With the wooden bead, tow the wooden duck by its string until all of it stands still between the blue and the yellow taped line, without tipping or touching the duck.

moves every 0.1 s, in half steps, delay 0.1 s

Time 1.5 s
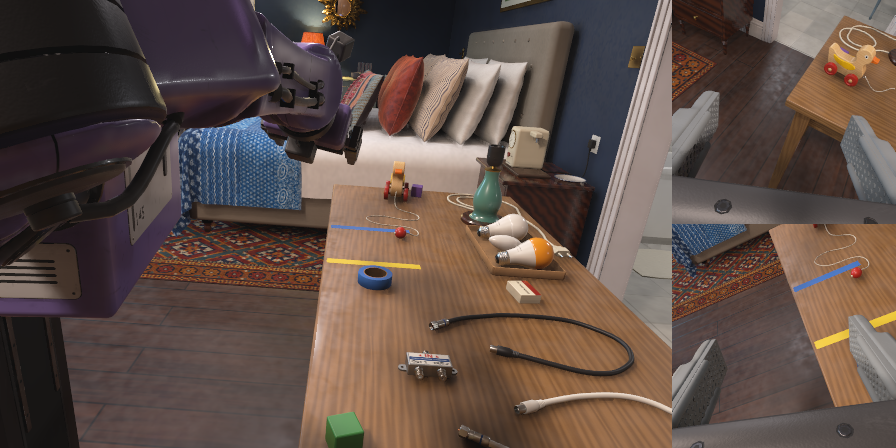C520 R496534422509544589597516483094e472503291 L447533580585542531535499406094e392579514

hold
B497500496
B491500484
B481501468
R495498497 L499498498 B472501451
B464502440
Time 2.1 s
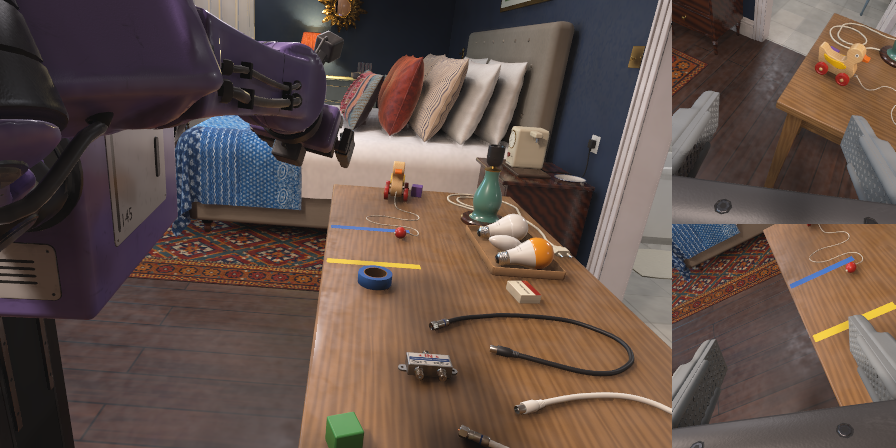C520 R491534415515544589596516475094e457503286 L454534576587542524527499404094e395579515

R495498497 L499498498 B458503431
B455503425
B455503425
R500500500 L500500500 B457503428
B460503434
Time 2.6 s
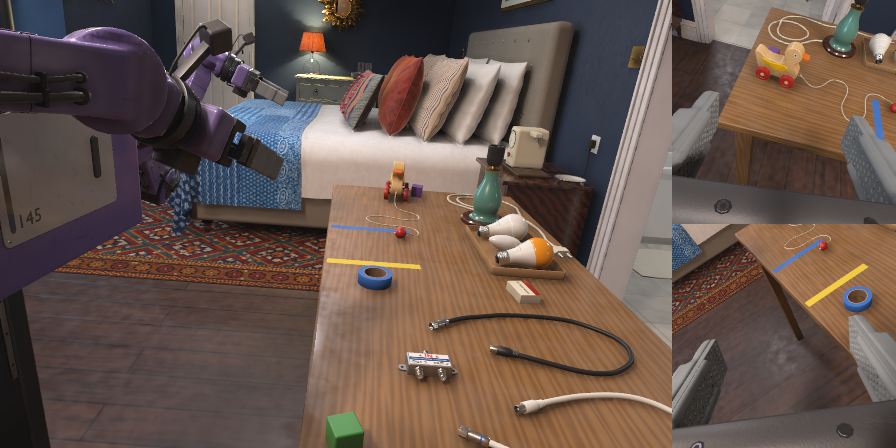C520 R468534395538544582586516452094e403503279 L475533560591542502502499400094e402579516

B467502445
L500500500 B475501459
L499498496 B485501474
hold
R502502493 L498496494
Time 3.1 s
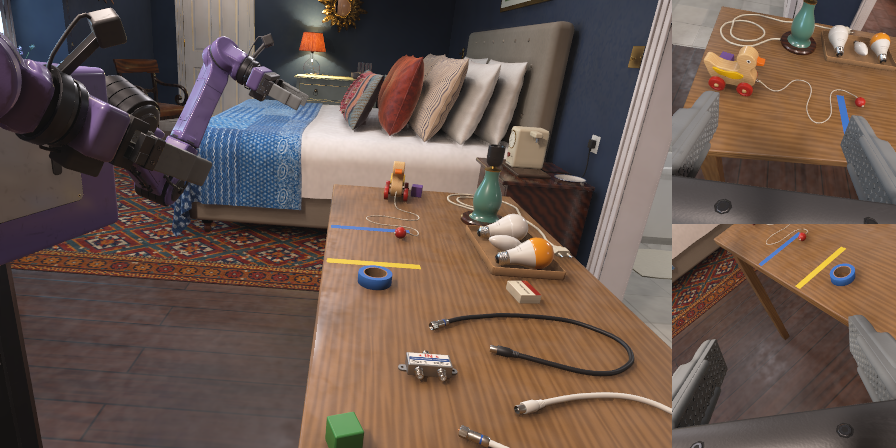C520 R455534388548544576579515441094e375504280 L482533551590542490489499401094e405579516

L499500498
hold
hold
hold
hold
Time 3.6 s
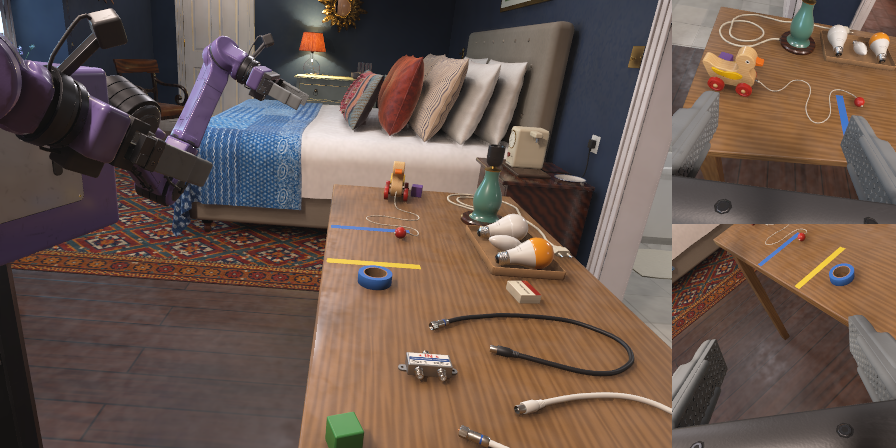C520 R456534388548544576579516441094e375504280 L482533551590542490489499401094e404579516

hold
hold
hold
hold
L506504490501498502496
L515510479500498506493
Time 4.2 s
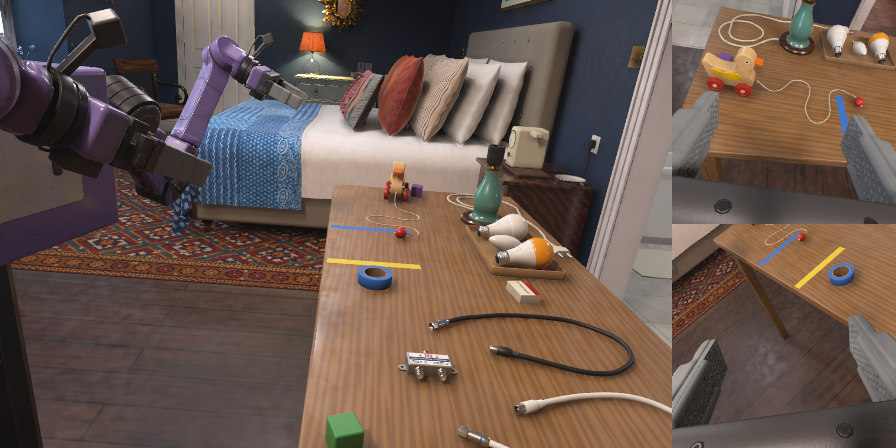C520 R456534388548544576579516441094e375504280 L483533551590542490489499401094e405579516

L531520461499496513500
L545530442498492517500
L562542423500490523500
L571548410499488527493
L578552405500488529500
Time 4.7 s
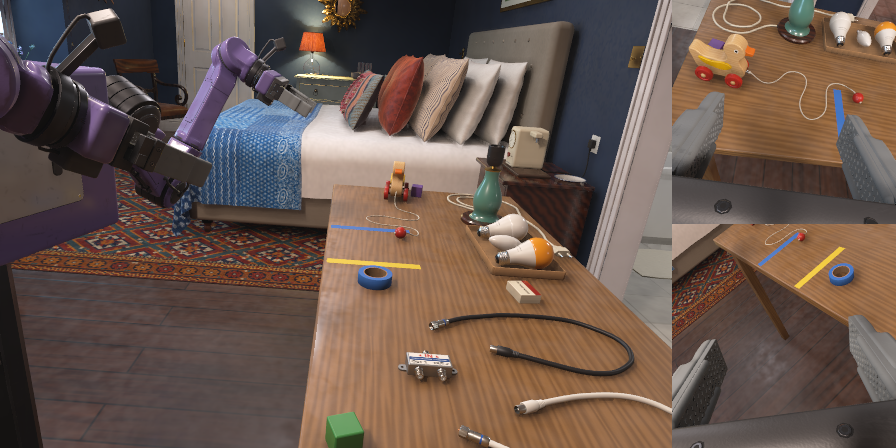C520 R456534388548544576579516441094e375504280 L491539541586552494494498400080e406579516

L579552402500488529496
L579554402500488529500
L577554401498488530496
L577554401498486530500
L577554401498486530497e567450527
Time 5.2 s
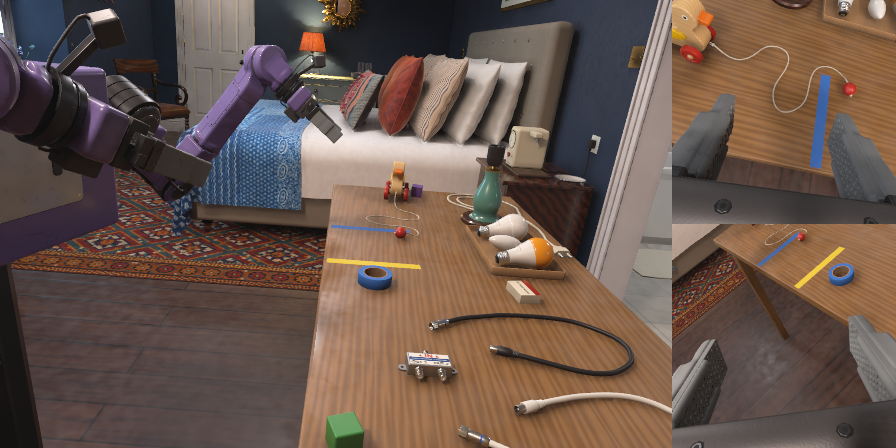C520 R456534388548544576579516441094e375504280 L508550521573569501504496400072e412573521

L577556403500486529500e576440527
L578560406500488529496e578422529
L579564410500488529500e580406526
L577570415498488530497e584394519
L572574429497488528500e581388509
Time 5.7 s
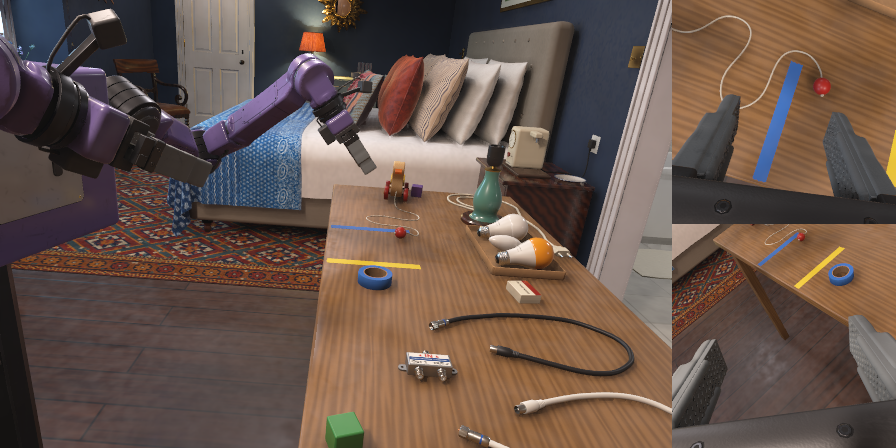C520 R456534388548544576579516441094e375504280 L524563501555583507515498401062e429556527

L565576443499488525496e575388501
L554570461499490521500
L541562475498494515497
L526546489498496509500
L515530496
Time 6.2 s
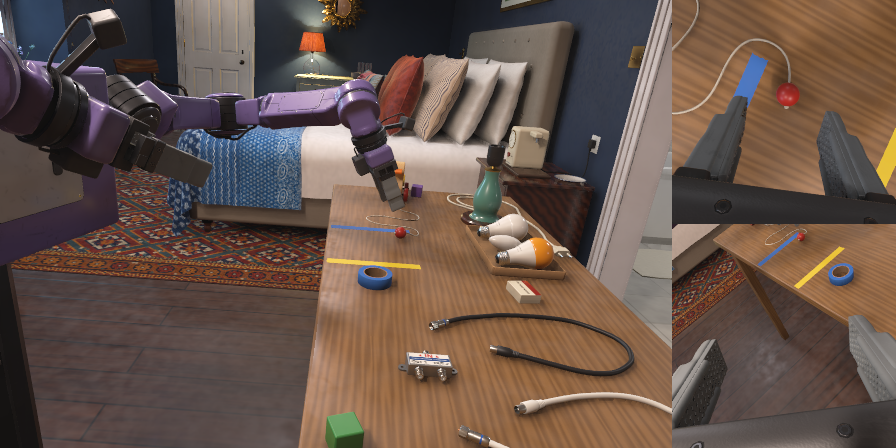C520 R456534388548544576579516441094e375504280 L536578491540591510522501402055e442536525

L508514500
L504506499
hold
hold
hold
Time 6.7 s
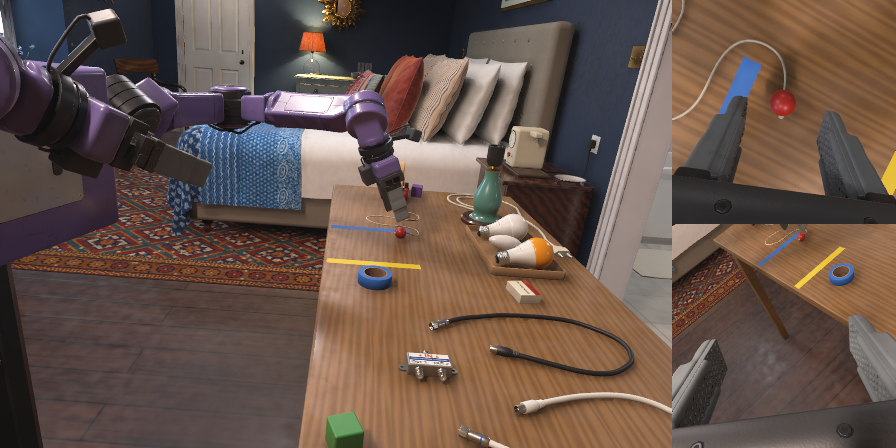C520 R456534388548544576579516441094e375504280 L538581491539591510523500403055e443535525

hold
hold
L499500496
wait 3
L504510499
L508520500
L515538502
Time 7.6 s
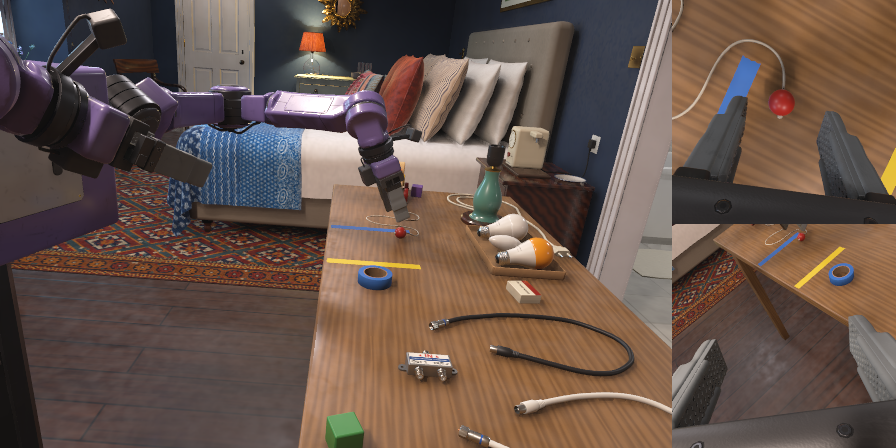C520 R456534388548544576579516441094e375504280 L538581491539591510523500403055e443534525

L519548503499502498500
L522550504
L519544503
L513532501
L506520500
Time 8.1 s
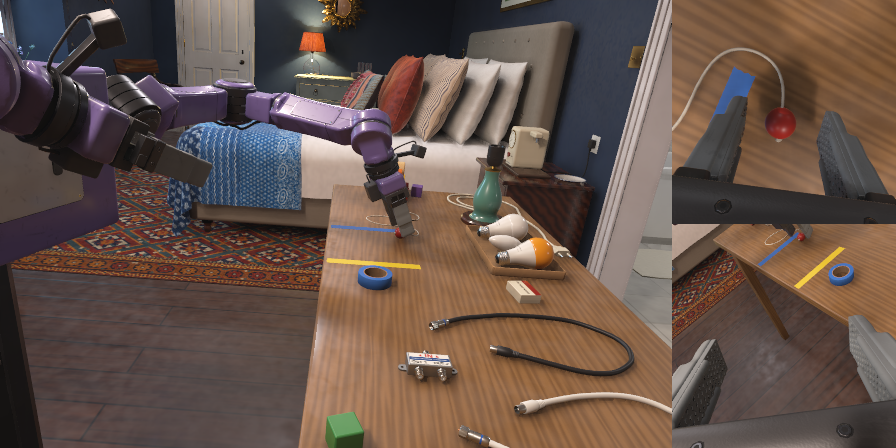C520 R456534388548544576579516441094e375504280 L543591492540591509522500402055e446531523

L502510499
hold
hold
L499500498500500500460
L499500498500500500460
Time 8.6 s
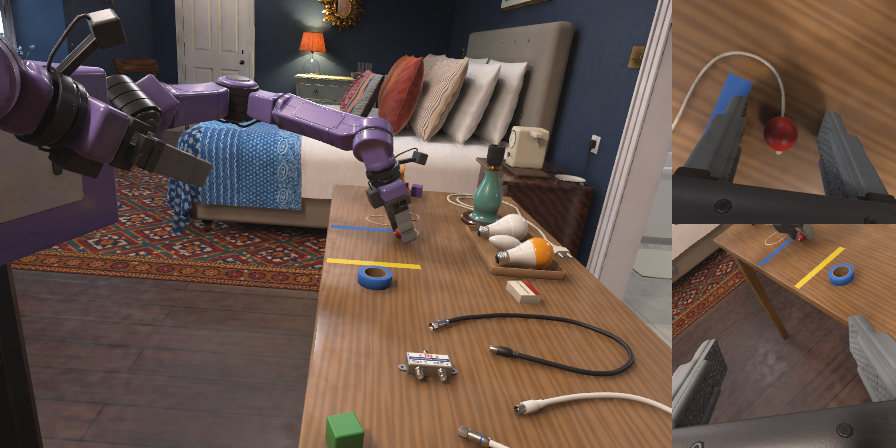C520 R456534388548544576579516441094e375504280 L543592492540591509522500402055e446530523

L499500498500500500460
L499500498500500500476
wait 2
L498490499
L497476497
L497452490
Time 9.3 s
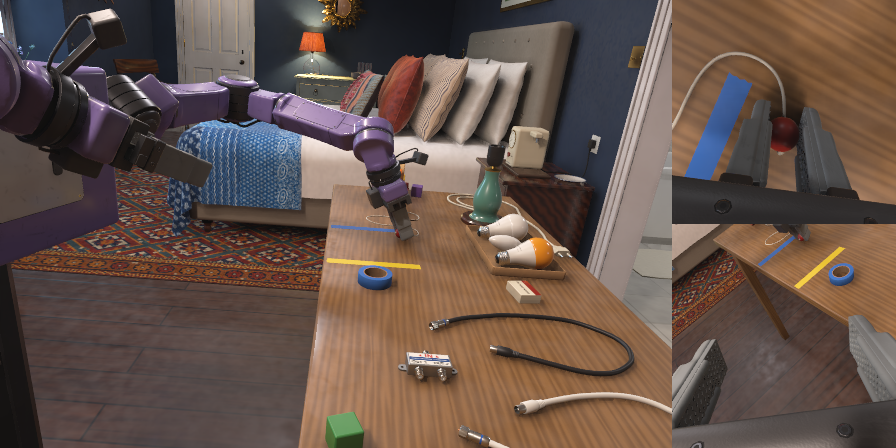C520 R456534388548544576579516441094e375504280 L543592492540591509522500402022e446530523

L497430482
L496410464501498502500
L497400443
L495404419501498502500
L492416401501498502500
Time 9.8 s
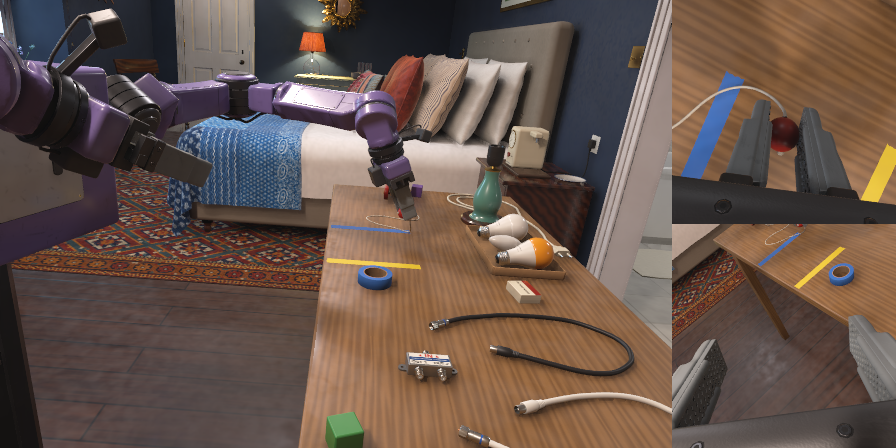C520 R456534388548544576579516441094e375504280 L543576485540591509523500403022e449523521

L492432386
L493444380501498502500
L492454376498498501500
L492458376498498501500
L491460382498498501500
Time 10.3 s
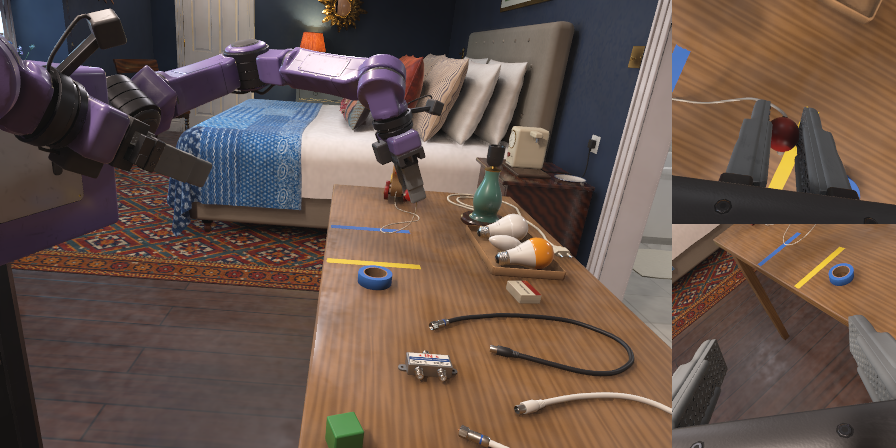C520 R456534388548544576579516441094e375504280 L541562462539592510524500403022e458508509

L492464394
L495470410
L495476429
L497484449
L497490468
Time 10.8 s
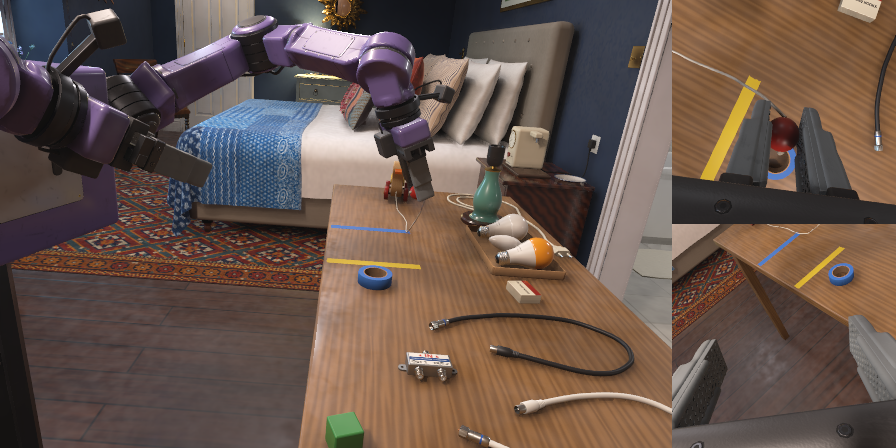C520 R456534388548544576579516441094e375504280 L540555442538592510525500403022e463500498

L499496482500498500500
hold
hold
hold
hold
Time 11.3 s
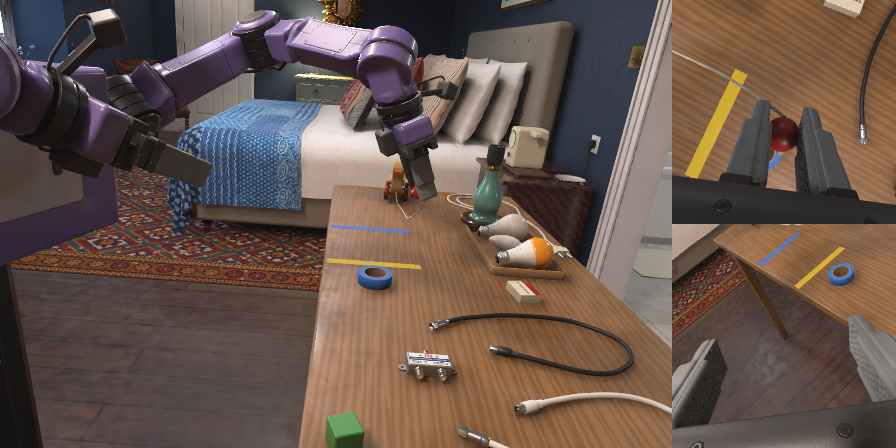C520 R456534388548544576579516441094e375504280 L540554439538592510526500403022e464499496

hold
hold
hold
hold
hold
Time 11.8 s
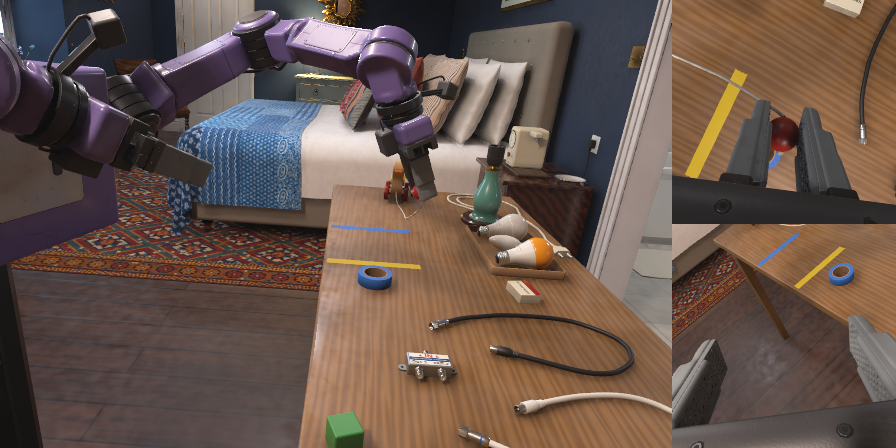C520 R456534388548544576579516441094e375504280 L540554439538592510526500403022e464499496

hold
hold
hold
hold
hold
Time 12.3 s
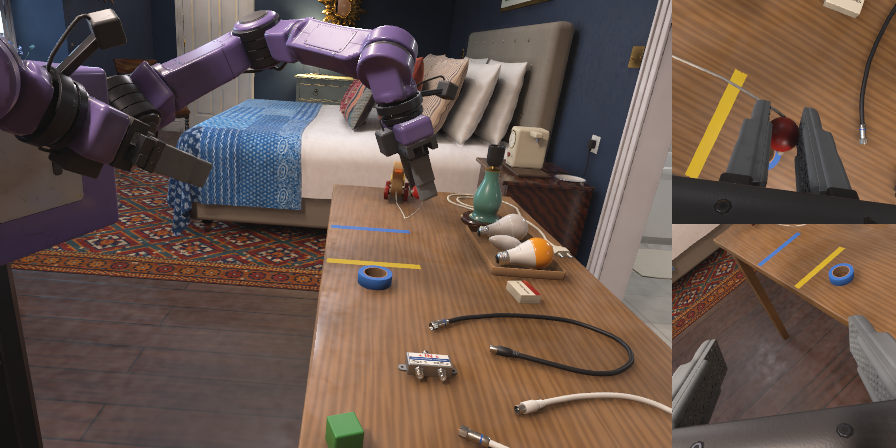C520 R456534388548544576579516441094e375504280 L540554439538592510526500403022e464499496

hold
hold
hold
hold
hold
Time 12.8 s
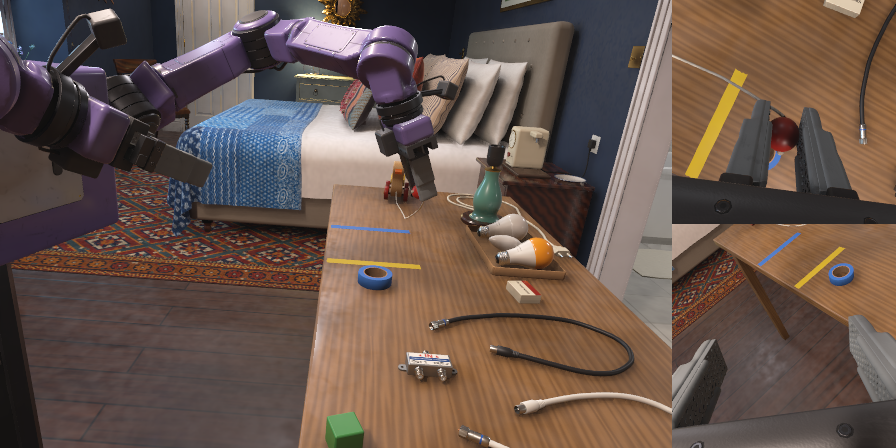C520 R456534388548544576579516441094e375504280 L540554439538592510526500403022e464499496

L499500496
L498500492500502500500
L496500485500504500500
L496500476
L495500466500506500500
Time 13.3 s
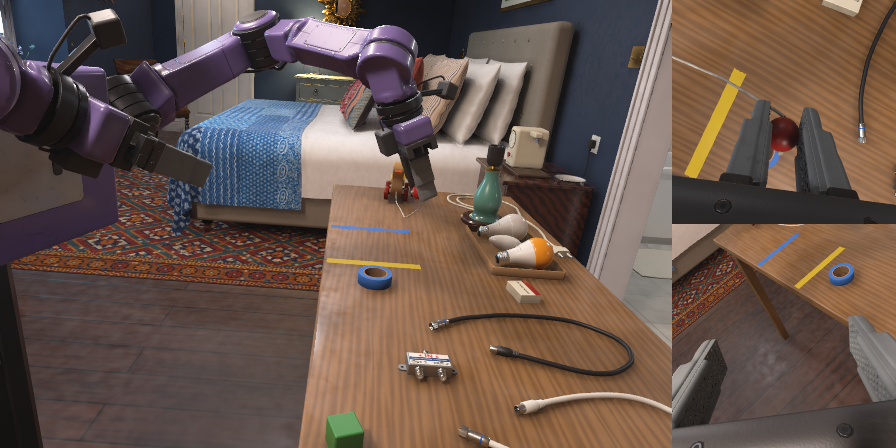C520 R456534388548544576579516441094e375504280 L539554438538592510525500403022e464499495

L495500458500508500500
L493500450500510500500
L491502442499510498500
L488500433499512498500
L488500425499514498500
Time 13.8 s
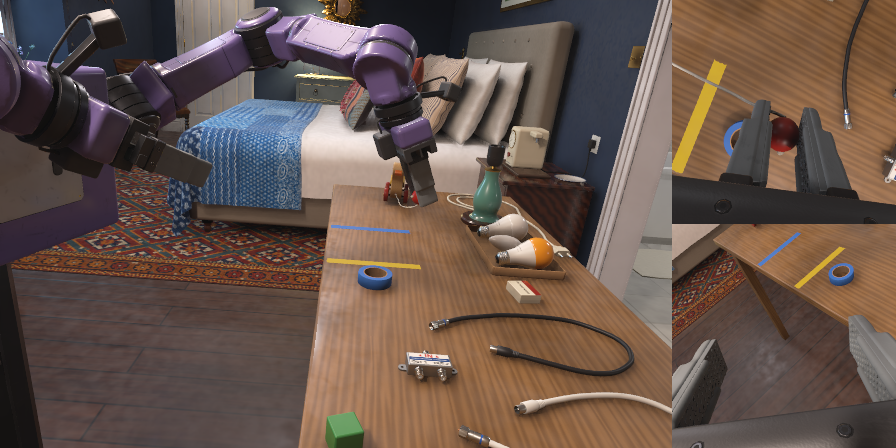C520 R456534388548544576579516441094e375504280 L538554429539592508519500402022e467498490

L488500418499516498500
L487500414499516498500
L487500412499516498500
L487500412499518498500
L487500412499518498500
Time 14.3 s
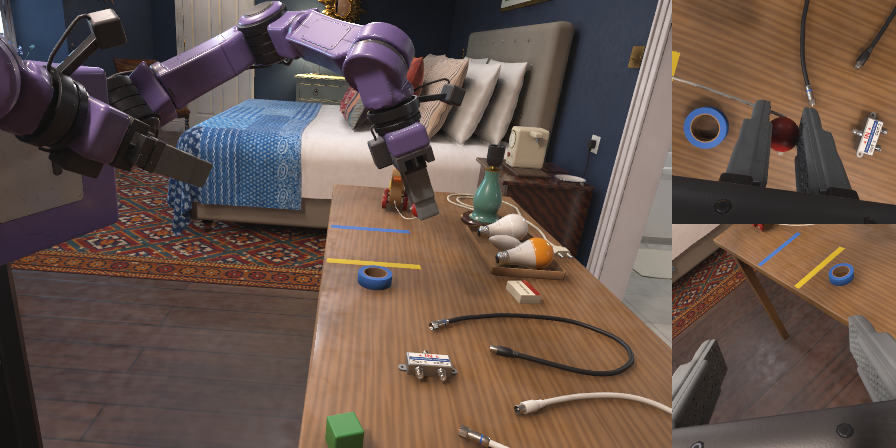C520 R456534388548544576579516441094e375504280 L536554412541591503508500400022e470496479

L487502412500518500500
L487502412498516501500
L487502412498516499500
L487500412499516498500
L485500413499518498500
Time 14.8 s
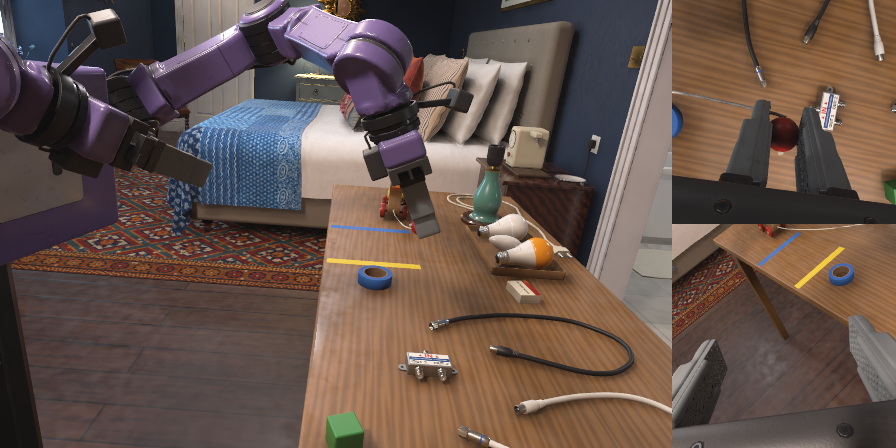C520 R456534388548544576579516441094e375504280 L533554394541591498496499400022e473496467

L485500413499518498500
L487500412499516498500
L488500416499516498500
L487500421499514498500
L488500425499514498500
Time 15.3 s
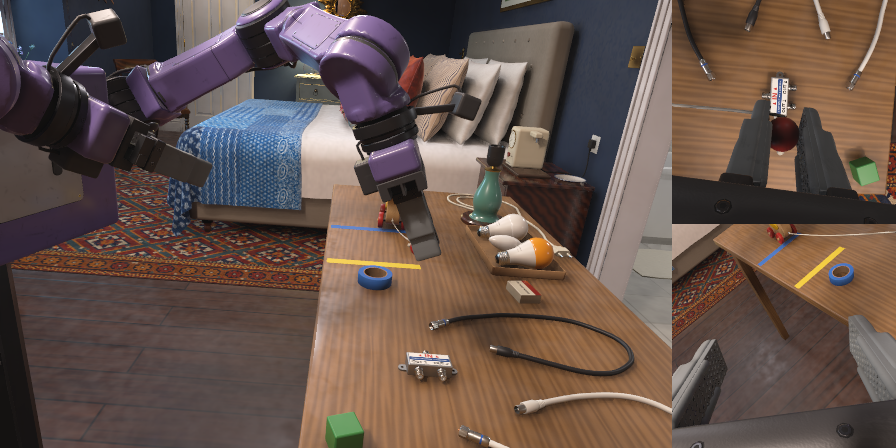C520 R456534388548544576579516441094e376504280 L530554376541591493484500401022e473497454

L490500430499514498500
L491502434499512498500
L490500439499512498500
L491502442499510498500
L492500446500510500500
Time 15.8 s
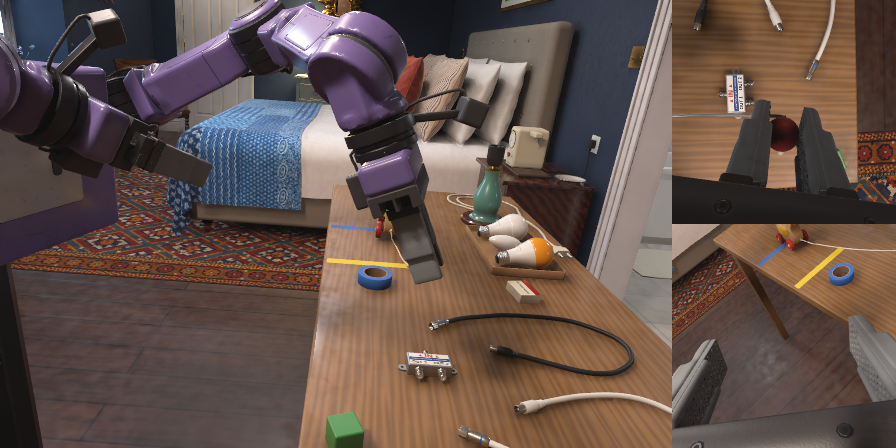C520 R456534388548544576579516441094e376504280 L528554362541590489475500403022e473499443

L493500450498510501500
L492502455498508501500
L493502460499508498500
L495500466499506498500
L496500470499506498500
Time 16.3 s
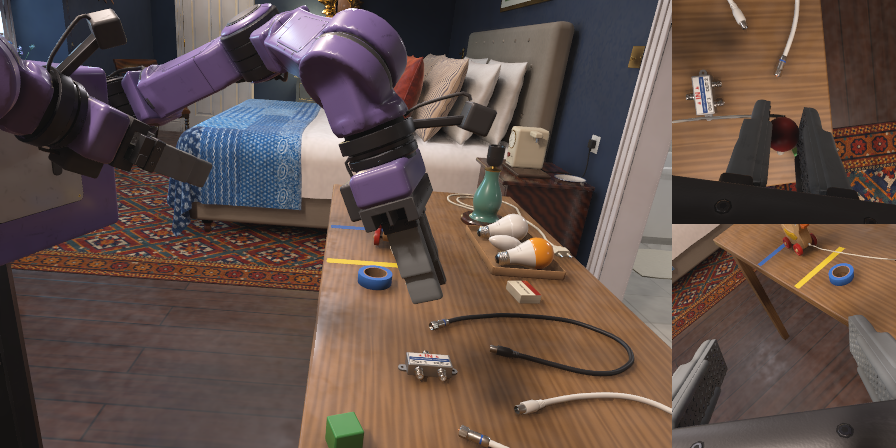C520 R456534388548544576579516441094e376504280 L526554353541590486469500405022e471502436

L497500472
L496502476500504500500
L497502482
L498502486
L499500490500502500500
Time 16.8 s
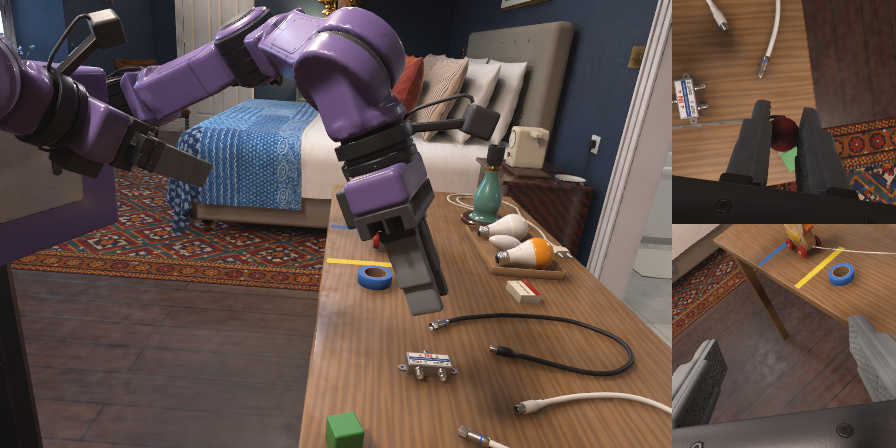C520 R456534388548544576579516441094e376504280 L525554348541590485466500406022e470503432

hold
hold
hold
hold
hold
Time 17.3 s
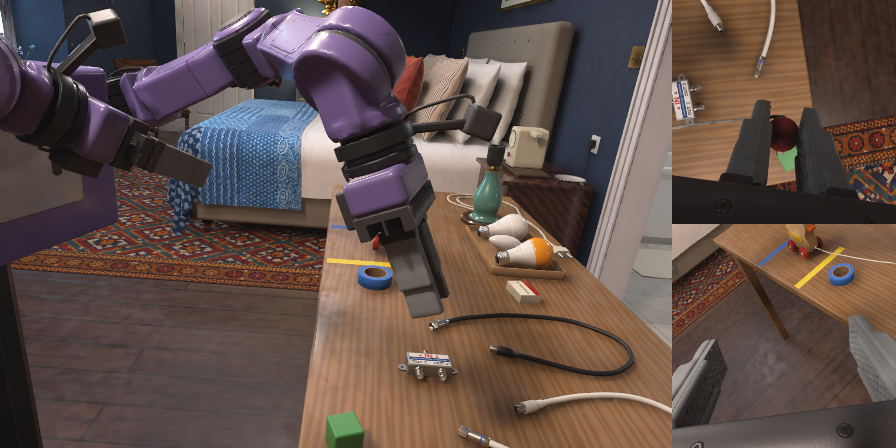C520 R456534388548544576579516441094e376504280 L526554347540590484465499406022e470503432

hold
L501502498
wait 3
L496506507
L491512521500498500500
L485524545500496500500
L479534570502494501500
L472550590502492501500
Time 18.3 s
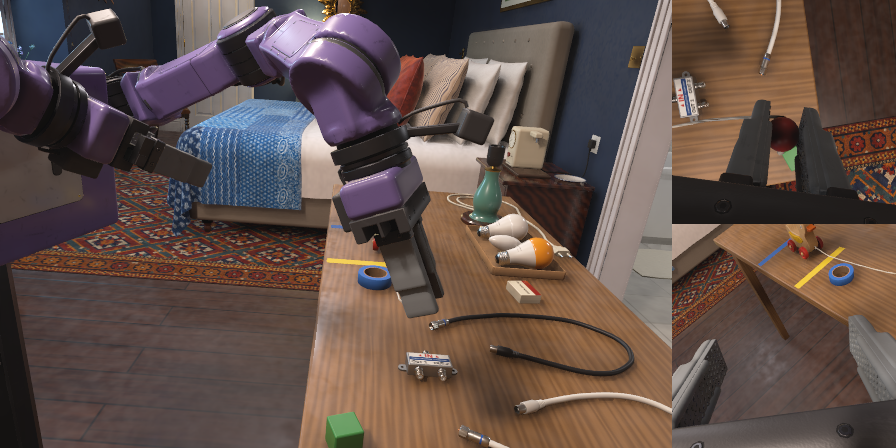C520 R456534388548544576579516441094e376504280 L524556352541590485466499406022e472501439

L469564601503490503500
L469582600503490503500
L473594586503490503500
L478600566503492503500
L485598543501492504500
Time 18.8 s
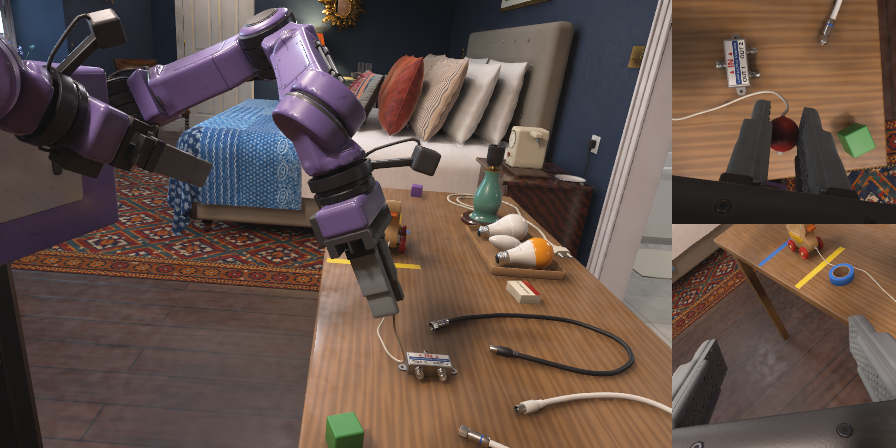C520 R456534388548544576579516441094e375504280 L518571372541591488473500404022e476502457

L490590525
L495580512501496502500
L499566504
L498552501
L499536498
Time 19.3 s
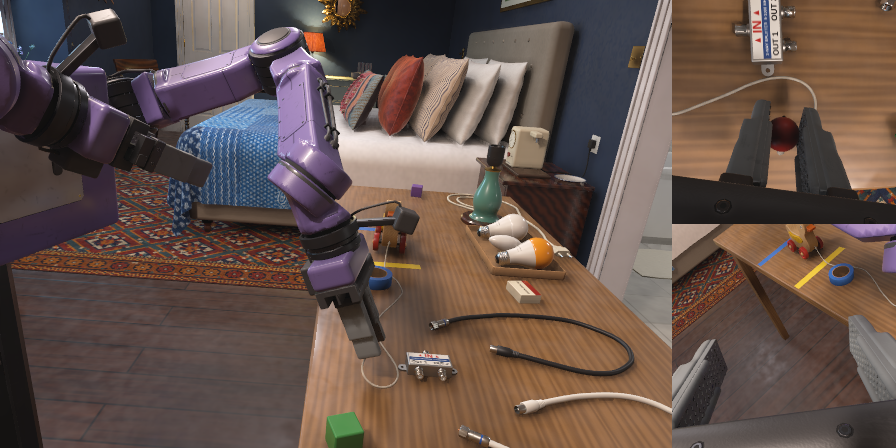C520 R456534388548544576579516441094e375504280 L517588376540591490476500403022e479509457

L499526498
L499514498
hold
hold
hold
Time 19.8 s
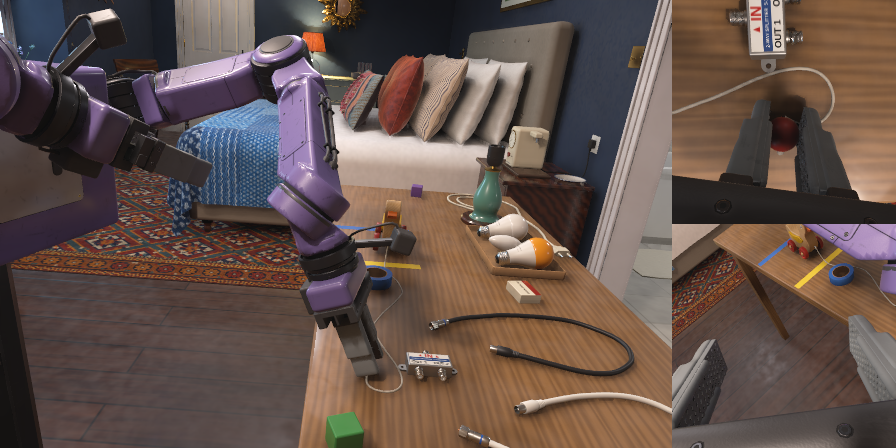C520 R456534388548544576579516441094e376504280 L517593377540591490476500403022e479510457

L499500498500500500532
hold
hold
hold
L499500498
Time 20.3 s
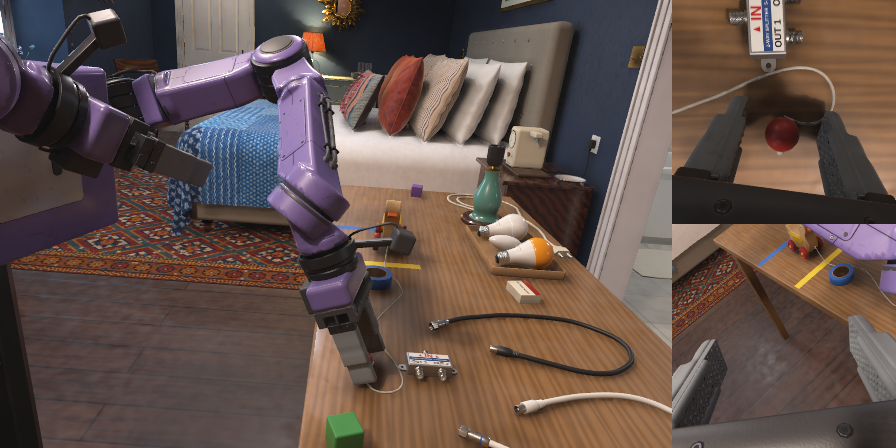C520 R456534388548544576579516441094e376504280 L517592377540591490476500403054e479510457

L498492499
L496480499
L492458500
L490436501
L484412502
L482396503
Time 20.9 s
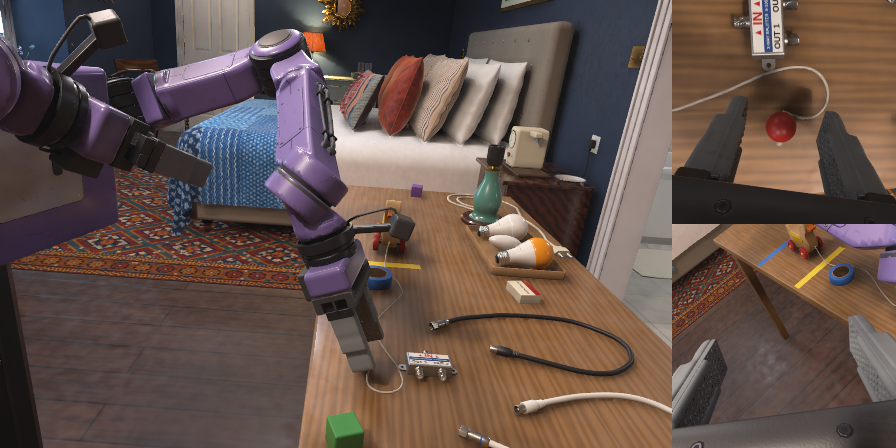C520 R456534388548544576579516441094e376504280 L516585377540591490476500403054e478506459

L482396503
L484408502
L487432499
L491454498
L496478499
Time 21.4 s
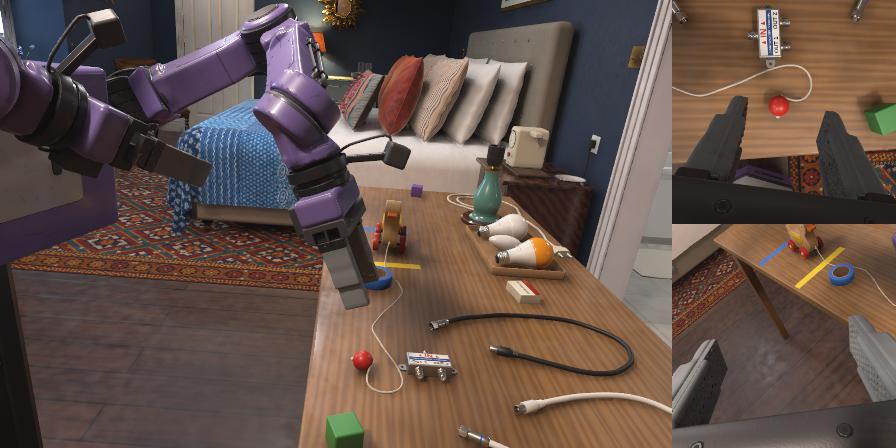C520 R456534388548544576579516441094e376504280 L512566378540591490476500403054e474497462

hold
hold
hold
hold
hold
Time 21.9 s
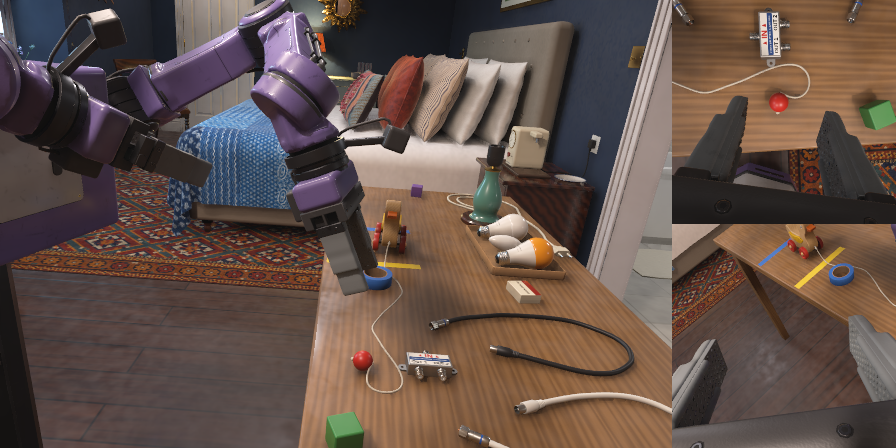C520 R456534388548544576579516441094e376504280 L512564378540591490476500403054e473497463

hold
hold
hold
hold
hold
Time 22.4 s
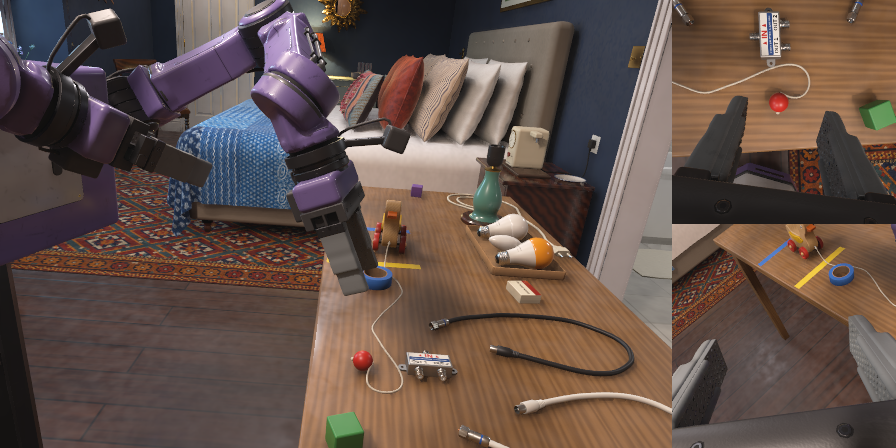C520 R456534388548544576579516441094e376504280 L512564378540591490476500403054e473497463

hold
L499500498
done
